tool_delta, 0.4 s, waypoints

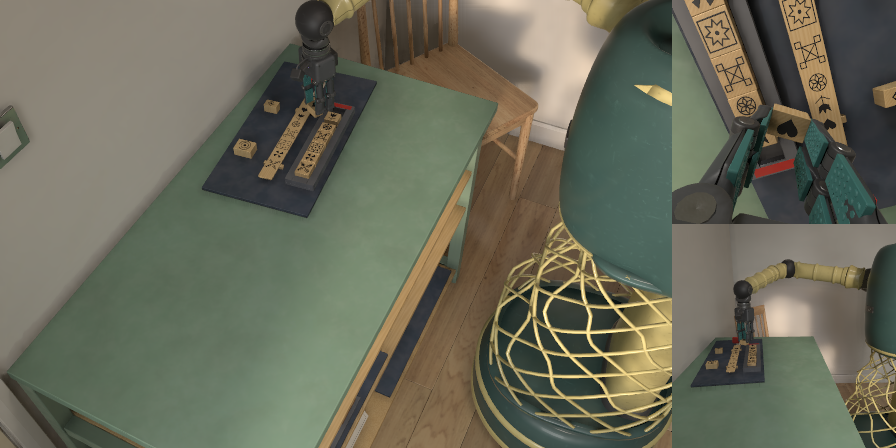R -77 1184 1377, 0 100 1, -57 -1 82, 34. Camera 1272, -2 77 64, 100 3 0

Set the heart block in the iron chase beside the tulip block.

R446503506501500440491
